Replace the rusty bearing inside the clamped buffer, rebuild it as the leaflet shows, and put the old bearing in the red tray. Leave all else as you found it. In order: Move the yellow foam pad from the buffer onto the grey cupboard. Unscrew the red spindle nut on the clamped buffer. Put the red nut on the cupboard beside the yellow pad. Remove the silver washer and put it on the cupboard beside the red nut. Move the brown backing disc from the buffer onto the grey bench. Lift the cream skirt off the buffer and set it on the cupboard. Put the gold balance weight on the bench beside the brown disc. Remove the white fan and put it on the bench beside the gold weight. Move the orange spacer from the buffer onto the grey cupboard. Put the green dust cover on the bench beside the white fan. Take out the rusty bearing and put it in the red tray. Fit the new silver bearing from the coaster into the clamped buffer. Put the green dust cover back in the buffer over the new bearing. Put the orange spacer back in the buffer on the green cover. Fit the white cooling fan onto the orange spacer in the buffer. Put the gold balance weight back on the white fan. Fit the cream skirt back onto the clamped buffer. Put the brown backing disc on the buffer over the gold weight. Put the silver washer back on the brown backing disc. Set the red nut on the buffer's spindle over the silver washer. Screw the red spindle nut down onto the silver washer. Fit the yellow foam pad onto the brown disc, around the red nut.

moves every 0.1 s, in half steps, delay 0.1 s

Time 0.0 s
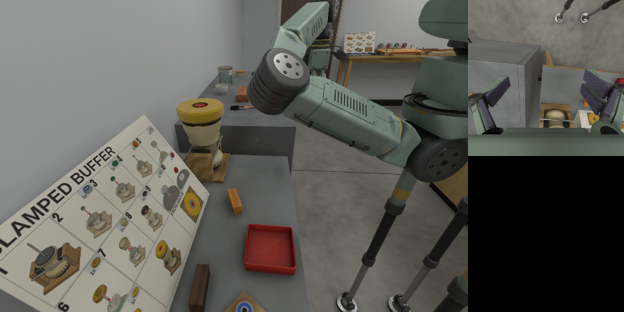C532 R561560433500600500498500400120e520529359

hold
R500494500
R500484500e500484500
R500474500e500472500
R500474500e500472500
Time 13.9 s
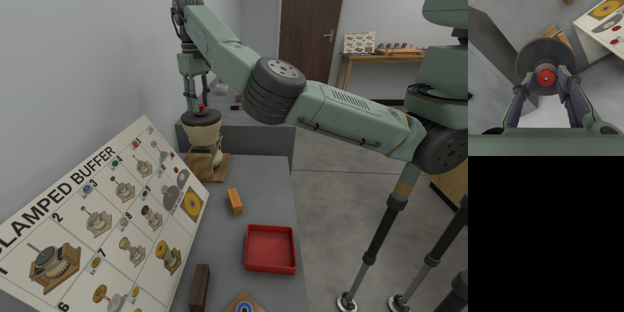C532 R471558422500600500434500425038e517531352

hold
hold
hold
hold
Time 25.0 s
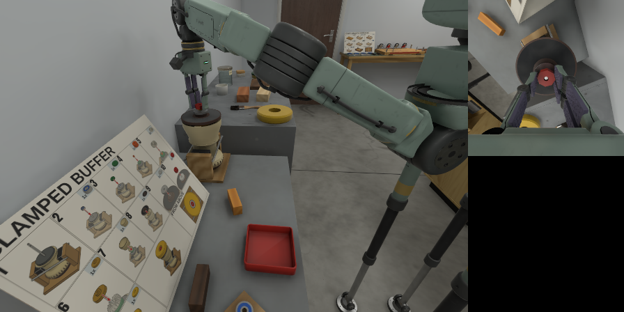C532 R471557422500600500412500548029e523518351

R498500501500402500500
R498500501500438500500e503496501
R500500500498478501500
hold
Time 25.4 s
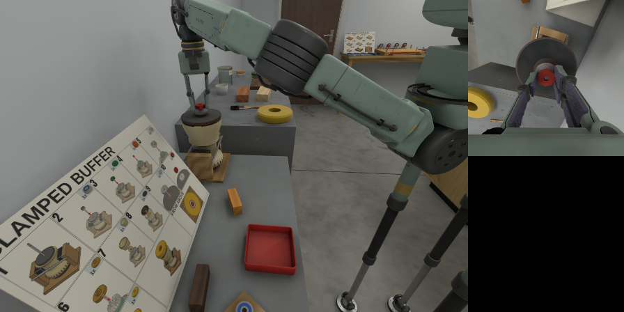C532 R471557422500600500401500485029e523518351

R500502500500500500500
hold
R500500500500500500510
hold
hold
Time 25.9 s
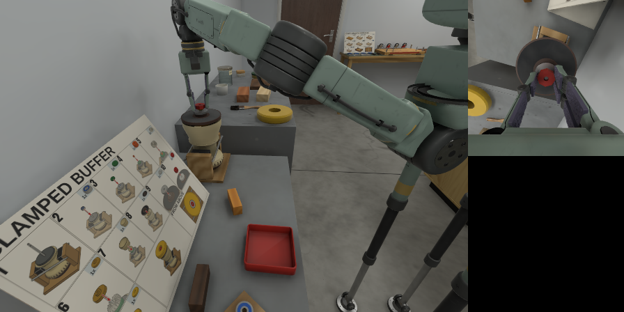C532 R471557422500600500402500483030e523518351

hold
R500500500500508500500
R500500500500544500500
R500500500500584500500
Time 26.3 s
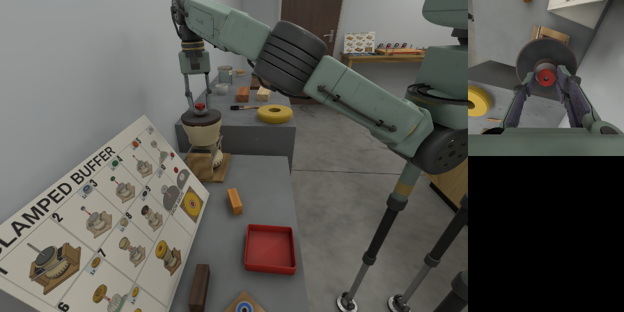C532 R471557422500600500401500485040e523518351

R500502500500604500500
R500502500500606500500
R500500500500604500500
R500500500500604500500
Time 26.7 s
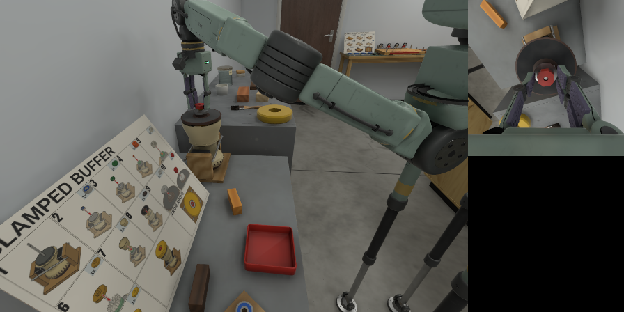C532 R471557422500600500415500553040e521521351

R500500500500608500500
R500500500500606500500
R500500500498606501500
R500500500498606501500
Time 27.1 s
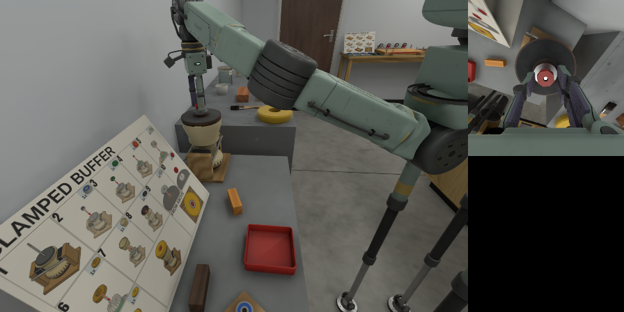C532 R471557422500600500478500598040e520524351

R500500500499604498500
R500500500499606498500
R500500500500606500500
R500500500500606500500
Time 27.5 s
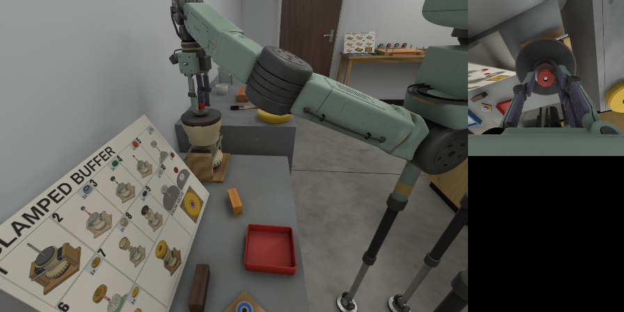C532 R471557422500600499555500584040e519527352

R499502498500606500500
R500502500500604500500
R500500500500604500500
R501500502499608498500
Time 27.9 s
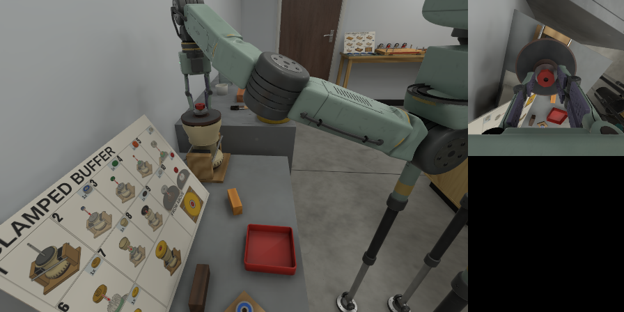C532 R471557422500600499598500519040e518529352

R500500500499608498500e501496502
R500500500500606500500
R500498500500604500500
R498500501500606500500
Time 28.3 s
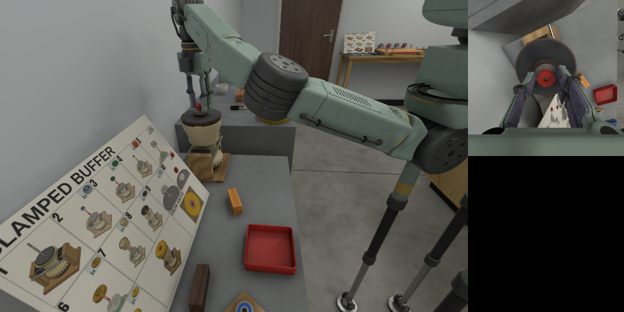C532 R471557422500600499582500443040e518529352

R498500501500608500500
R502500499499606498500e506490498
R502500499499606498500
R500500500500608500500
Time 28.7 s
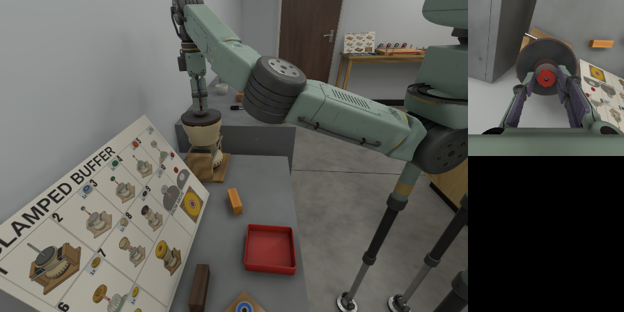C532 R471557422500600499517499401040e517530352

R498502501500608500500
R500500500500598500500
R500498500500560500500
R500500500500522500500
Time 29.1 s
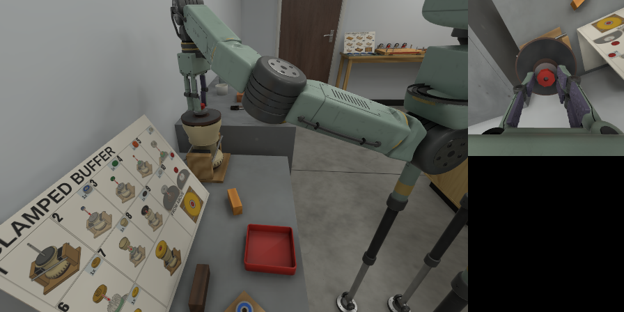C532 R471557422500600500442500418040e517531352

hold
R500500500500500500500
hold
R500500500500500500460
hold
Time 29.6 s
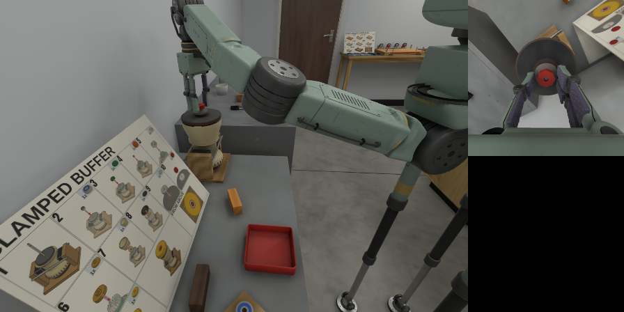C532 R471557422500600500434500425040e517531352

hold
hold
hold
hold
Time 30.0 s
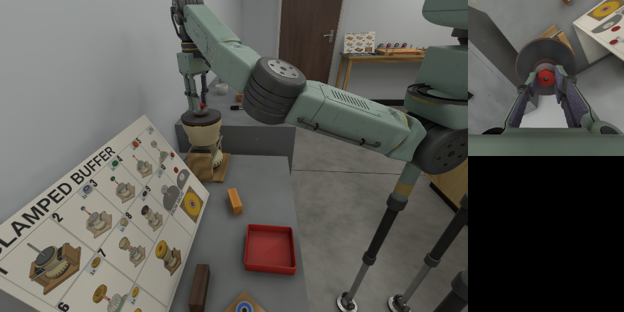C532 R471557422500600500434500425030e517531352

hold
hold
R500500500500492500500
R500500500500456500500
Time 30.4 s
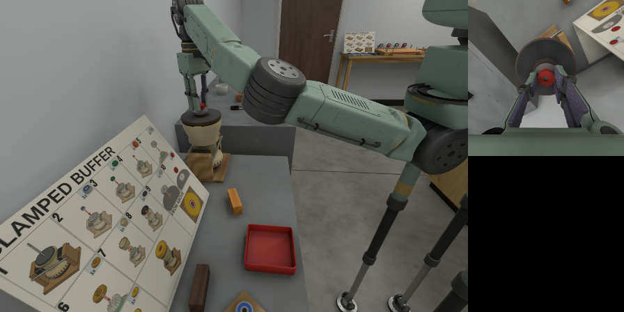C532 R471557422500600500435500424030e517531352

R500500500500416500500
R500500500500396500500
R501500502500394500500
R501500502500394500500
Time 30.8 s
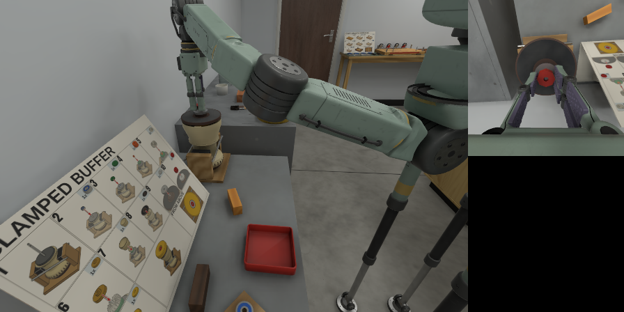C532 R471557422500600500491500400030e517530352

R501500502500396500500
R501500502500396500500
R501500502500392500500
R501500502500392500500
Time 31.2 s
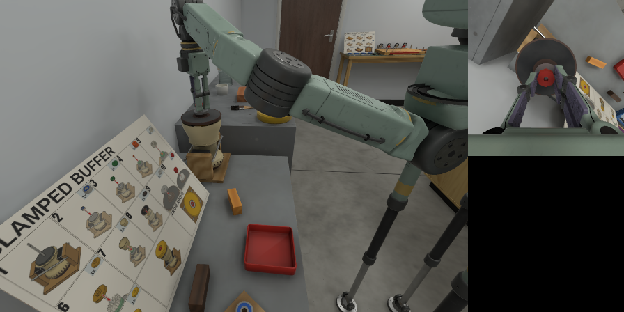C532 R471557422500600500565500424030e518527352

R501500502500394500500
R501500502500396500500
R501500502498394501500
R501500502498394501500
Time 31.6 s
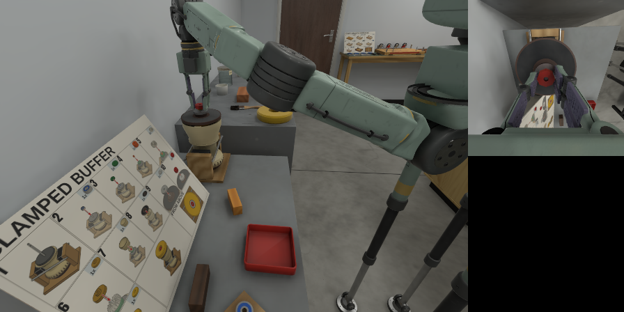C532 R471557422500600500600500494030e520525351

R501500502501396502500
R499500503501396502500
R499500503500396500500
R499500503501392502500
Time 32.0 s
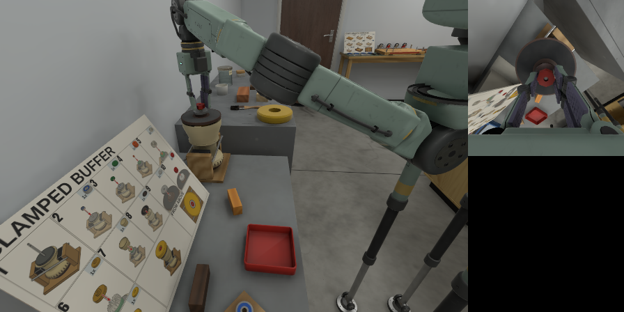C532 R471557422501600500574500567030e521521351

R499500503499394503500
R499500503498394501500e502496506
R499500503498392501500
R499500503498394501500e503496503
